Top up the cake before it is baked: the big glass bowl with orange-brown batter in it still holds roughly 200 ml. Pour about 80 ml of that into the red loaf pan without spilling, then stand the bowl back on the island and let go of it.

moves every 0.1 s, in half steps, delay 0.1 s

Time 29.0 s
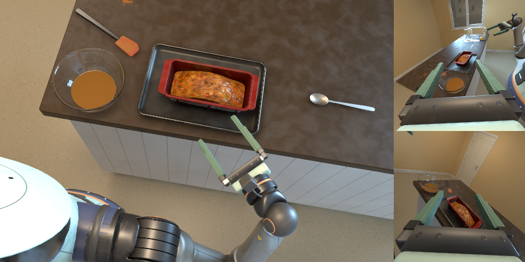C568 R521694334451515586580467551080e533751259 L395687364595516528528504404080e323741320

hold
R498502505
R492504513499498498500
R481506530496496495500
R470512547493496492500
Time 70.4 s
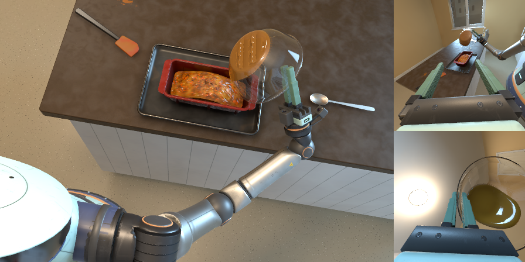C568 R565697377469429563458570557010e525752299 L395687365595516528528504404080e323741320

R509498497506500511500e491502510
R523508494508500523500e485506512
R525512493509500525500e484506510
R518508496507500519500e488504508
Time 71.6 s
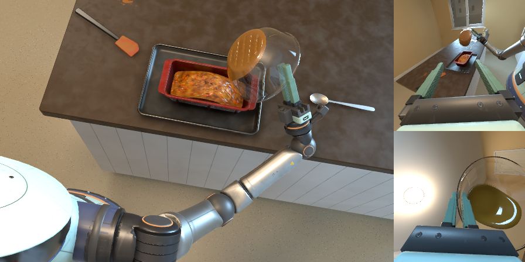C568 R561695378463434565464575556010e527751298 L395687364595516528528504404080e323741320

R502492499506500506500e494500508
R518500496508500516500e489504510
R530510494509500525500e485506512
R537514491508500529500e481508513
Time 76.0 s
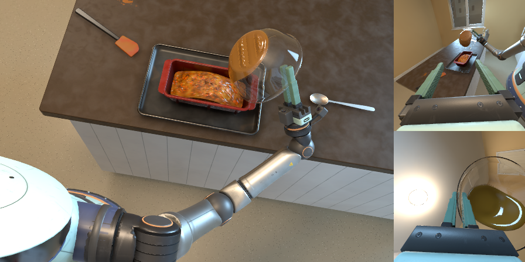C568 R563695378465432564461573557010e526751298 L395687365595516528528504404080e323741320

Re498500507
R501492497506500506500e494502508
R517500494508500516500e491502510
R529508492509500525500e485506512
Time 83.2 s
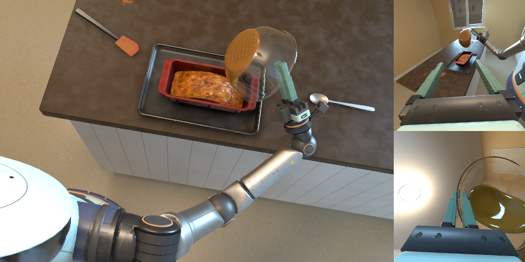C568 R561694378462434565464575556010e526751298 L395687365595516528528504404080e323741320

R528508494508500523500e485506512
R513500495507500514500e489504510
Re492502507
R499492498e494500506
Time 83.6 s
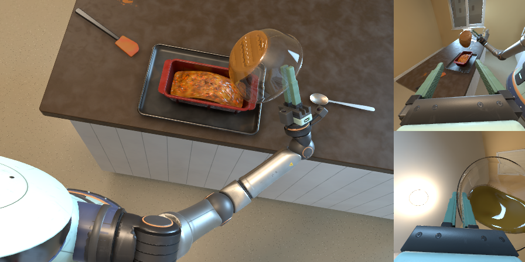C568 R565697377469429563457569558010e525752299 L395687364595516528528504404080e323741320

Re494502508
Re494502508
Re494502506
Re494500506
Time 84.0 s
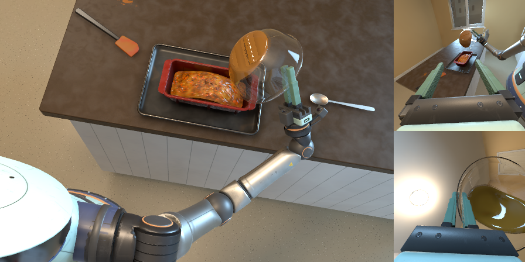C568 R565697377469429563457570557010e525752299 L395687365595516528528504404080e323741320

Re494500506
Re494502508
Re493502509
Re493500509
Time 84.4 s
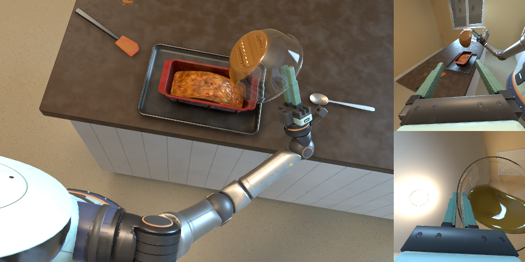C568 R565697377469429563457570557010e525752299 L395687364595516528528504404080e323741320

Re494500506
R509500497505500513500e490504508
R525510493506500523500e485506512
R528512494509502525500e483506512
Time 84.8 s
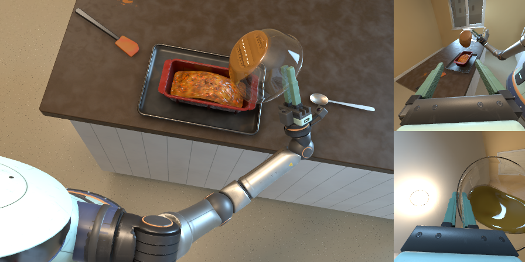C568 R567698377472428563454568558010e524752299 L395687364595516528528504404080e323741319

R518506496509502518500e487506511
R501496497505500509500e493504511
R487486500501500497500e498500505
R475476502500500489500e504498505
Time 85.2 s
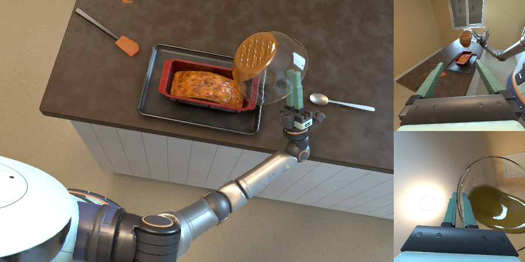C568 R570700376478425562450564559010e523753299 L395687365595516528528504404080e323741320

R467470503500500483500e505496502
R462470505502500480500e507496502
R463474504502500482500e505496502
R473480503502502489500e501500504
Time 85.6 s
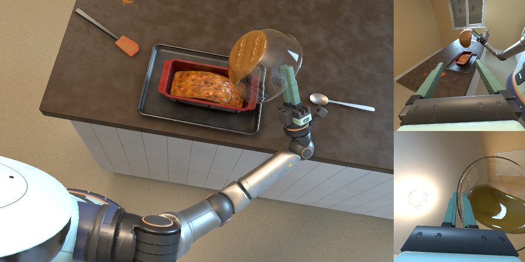C568 R563695377466432565461573556010e526752298 L395687364595516528528504404080e323741320

R487486500e496502508
R504494499505500509500e492502507
R520504495507500519500e489504510
R530510494509500525500e483506512
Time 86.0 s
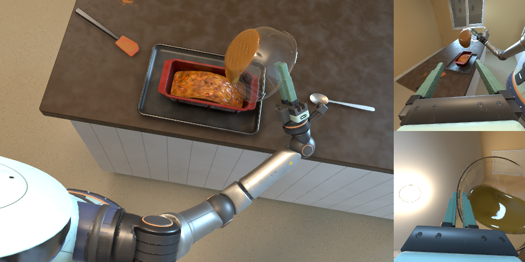C568 R561694378465433565463574556010e525752298 L395687364595516528528504404080e323741320

R535514492508500529500e481508513
R535514492508500529500e481506513
R527514493509500525500e483506512
R516506497508500516500e487504511
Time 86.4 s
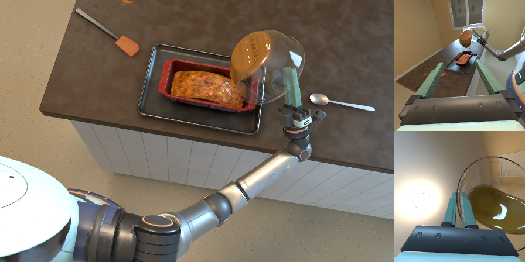C568 R569699376477426563451565558010e523753299 L395687364595516528528504404080e323741320

R504494499e493502509
R487482500504500499500e498500505
R475476502502500489500e503496503
R468472505500500481500e508494504
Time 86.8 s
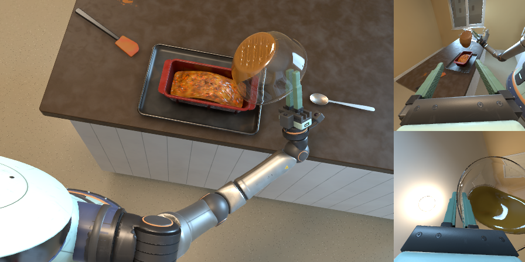C568 R568699376477426563451565558010e523753298 L395687364595516528528504404080e323741320

R462470505499500479500e508494504
R463474504500500483500e505496502
R472478504502500489500e504498505
Re498500507
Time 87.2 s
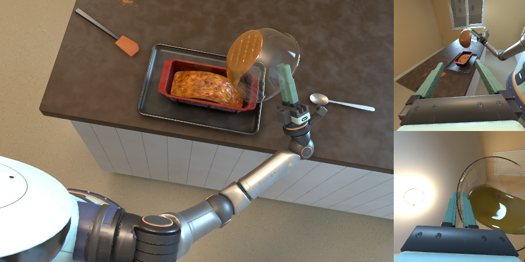C568 R561695378464434566463575556010e526752297 L395687364595516528528504404080e323742320

R504494499506502506500e493502511
R520502495508502516500e488504513
R532510493509500525500e485504512
R535514492508500529500e483506512
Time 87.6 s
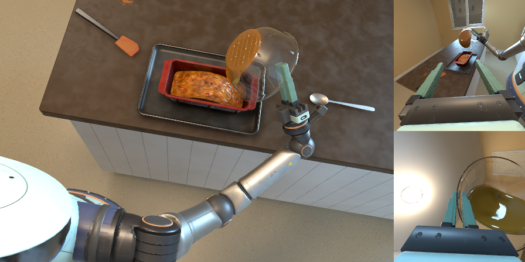C568 R563695377467431565461572557010e525752298 L395687364595516528528504404080e323741320

R535516492509500531500e481508513
R527512493509500526500e483506512
R517506494509500518500e487504511
R503494497506500506500e494500508
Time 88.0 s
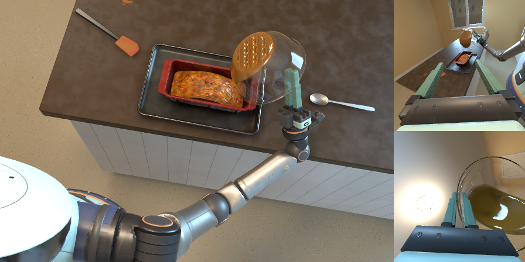C568 R570700376480425563449563559010e522754299 L395687365595516528528504404080e323741320

R488486502503500497500e500498506
R476476504500500489500e504496505
R465472504500500483500e506496504
R462470505501500478500e508494504
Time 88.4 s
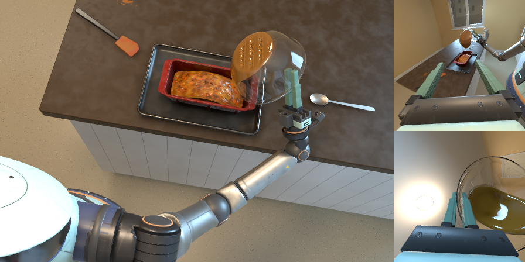C568 R567698377474428564454568558010e524753298 L395687365595516528528504404080e323741319

R464474506502500480500e508496504
R475478502502500489500e504498505
R487486500e498500507
R503494497505500509500e493502509
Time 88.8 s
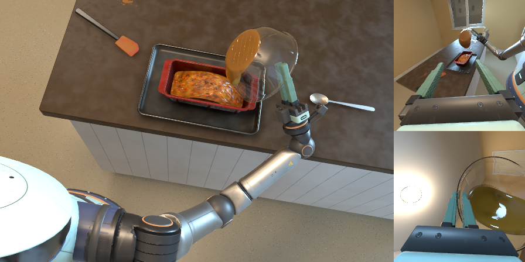C568 R560694378463434566465575556010e526752297 L395687364595516528528504404080e323741320

R518502496508500516500e487504511
R532510493509500525500e484504514
R537514491508500529500e481506513
R533514492508500529500e481506513
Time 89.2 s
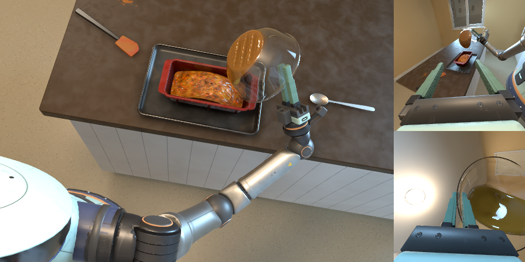C568 R565697377470429564457570557010e524753298 L395687365595516528528504404080e323741320

R528512494509500526500e483506512
R516506497508500516500e489504510
R505496496e493502509
R489484500503500497500e498500505
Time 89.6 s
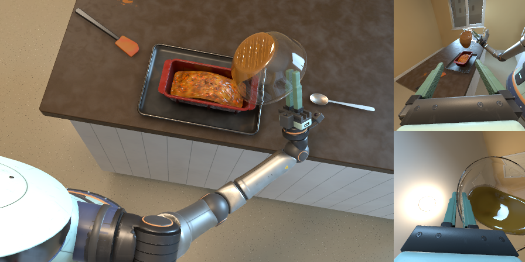C568 R570700376479425562449563559010e522753299 L395687365595516528528504404080e323741320

R475474502502502489500e503498503
R466472506500502483500e505496502
R462470505499500479500e508494504
R465476504500498483500e506496504
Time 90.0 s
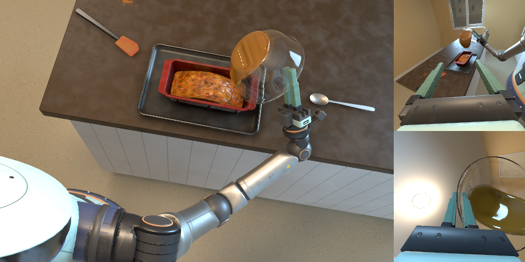C568 R565697377470430565458571557010e525753298 L395687365595516528528504404080e323741320

R473478503502500489500e504498505
Re498498507
R502494499506500506500e494500508
R520504495508500516500e489502512
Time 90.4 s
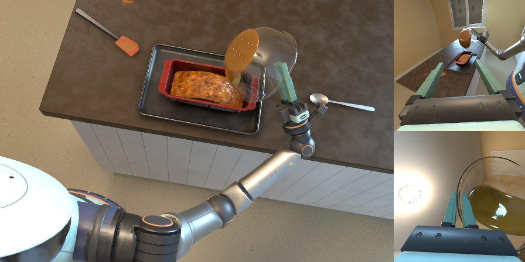C568 R560694378463434566465575556010e526752297 L395687364595516528528504404080e323741320

R530510494509500525500e484506514
R523506494508500523500e485506512
R509498497e491502510
Re494500508
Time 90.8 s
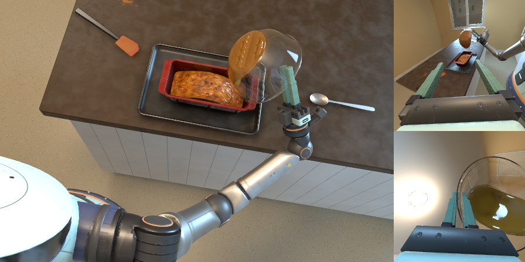C568 R565697377471429564456569557010e524753298 L395687365595516528528504404080e323741320

R499494498e494500508
Re494502508
Re494502508
Re494500508
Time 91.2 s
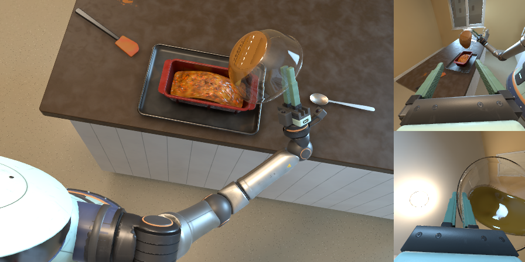C568 R565697377471429564457569557010e524753298 L395687364595516528528504404080e323742320

R508496497506500511500e491502510
R521508495507500521500e485504512
R526512495509500525500e485506512
R520508495507500519500e487504511
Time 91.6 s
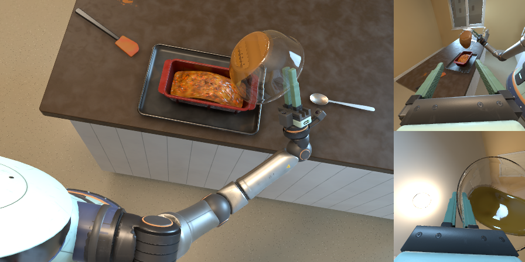C568 R568699376477426563451565558010e523753299 L395687364595516528528504404080e323741320

R508496497505500509500e493502509
R492486501504500499500e498498507
R478478504503500490500e501498504
R467472503500500483500e505496502
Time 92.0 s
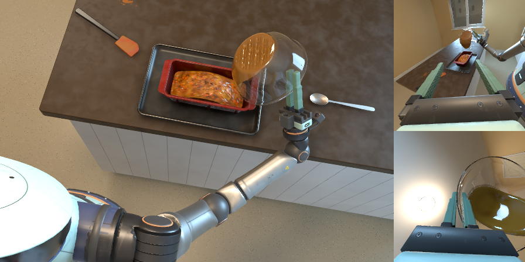C568 R569699376477426563451565558010e523753298 L395687365595516528528504404080e323741320

R463470504500500481500e505496502
R462472505502500480500e505496502
R472478504504500486500e504496505
R484484502e500498506
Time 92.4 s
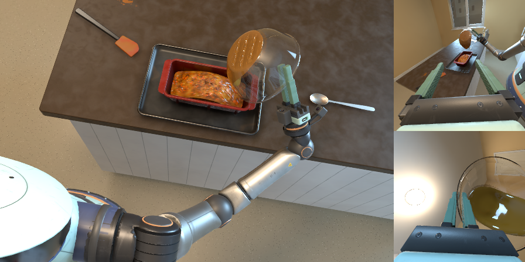C568 R561695378465433565463574556010e526752297 L395687364595516528528504404080e323741320

R499492498505500507500e493502509
R516502497505502515500e489504510
R530508494508502523500e485506512
R535514492510500528500e483506512
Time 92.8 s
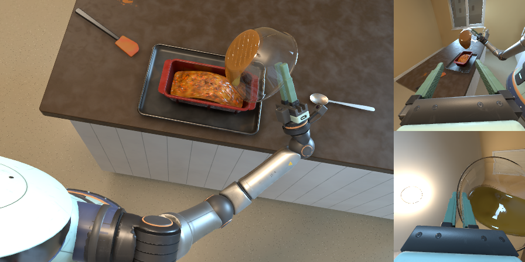C568 R563695377467432565461573556010e525753298 L395687364595516528528504404080e323741320

R535514492510500528500e482506515
R532512493509500526500e483506512
R520508495507500521500e487504511
R505498496506500511500e490502508
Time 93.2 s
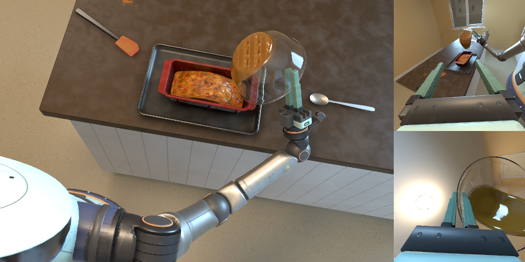C568 R570700376479425563450563559010e522753299 L395687364595516528528504404080e323741320

R489488500504500499500e498500507
R476476504502500489500e504496505
R468472505500500483500e506496504
R463470504500500481500e508496504
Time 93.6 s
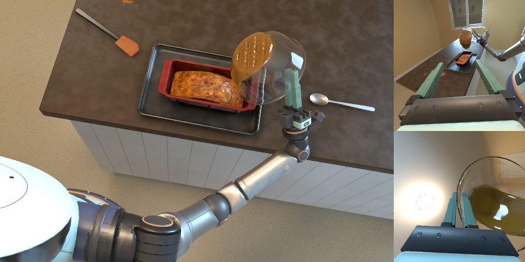C568 R567698377474427564454567558010e524753298 L395687365595516528528504404080e323741320

R463474504500500483500e508496504
R472478504502500487500e504496505
R485486501e501498508
R501492497506500504500e495500510
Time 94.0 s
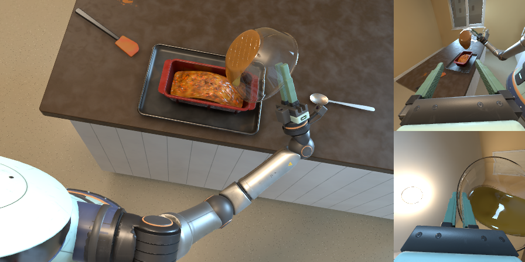C568 R560694378463434566465575555010e526752297 L395687364595516528528504404080e323741320

R516500497507500514500e489502510
R528508494509500525500e485506512
R533512492510500528500e481508513
R535514492508500529500e481506513
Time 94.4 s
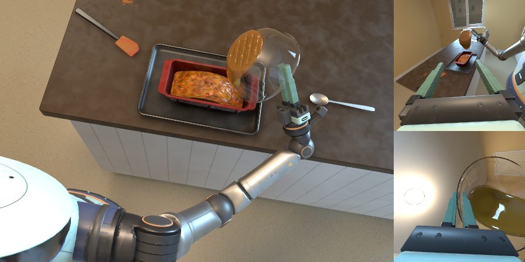C568 R565696377470429564457570557010e524753298 L395687364595516528528504404080e323741320

R531512491509500526500e483504512
R520508495507500521500e487504511
R506498498506500511500e491504510
R492488501504500499500e498500507
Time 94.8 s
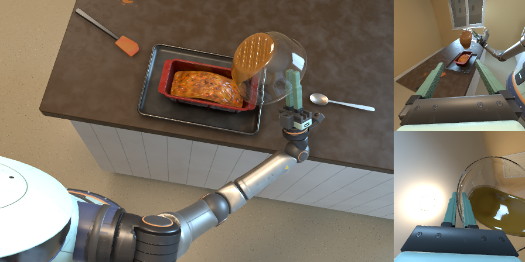C568 R570700376480425562448562559010e522754299 L395687365595516528528504404080e323741320

R477478502502500489500e504496505
R467470503500502483500e506496504
R463470504500502481500e507496502
R464474506502500480500e508494504
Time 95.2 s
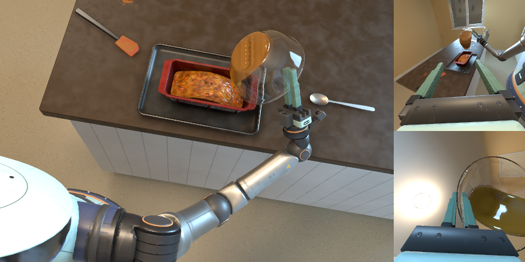C568 R565697377471430565457570557010e524753297 L395687364595516528528504404080e323741320

R472480504502500487500e505496507
R484484502503500497500e501500508
R499492498506500506500e496502508
R516500497507500514500e491502512
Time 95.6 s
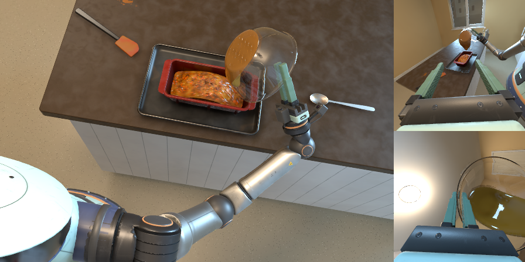C568 R560694378463434566465575556010e526752297 L395687364595516528528504404080e323741320

R530508494508500523500e486504514
R535514492508500529500e481506513
R535514492509500531500e481506513
R529512492509500526500e483506512
